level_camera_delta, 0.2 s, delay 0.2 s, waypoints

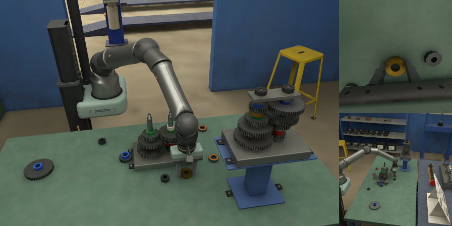R 45 783 781, 0 100 0, -99 0 -15, 45. Base. Camera 797, -1 55 84, 100 2 0

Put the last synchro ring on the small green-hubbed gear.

R498454501500500500490 B500500500
